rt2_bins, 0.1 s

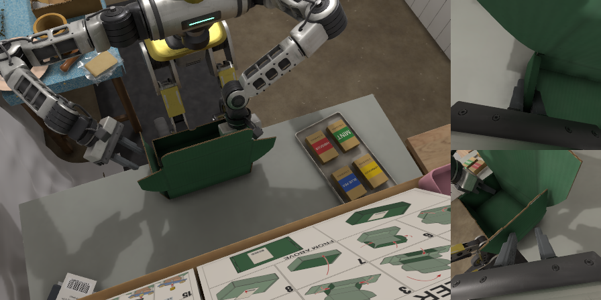R 406 -296 927, 43 58 -69, 80 -60 0, 34. L 463 -8 826, 45 -2 -89, -3 -100 0, 9. Base. Camera 859 -235 1821, -39 17 -90, 37 93 1

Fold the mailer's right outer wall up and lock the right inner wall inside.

0 136 135 129 125 130 114 147 128 128 128 128 128 128 255 128 128 128
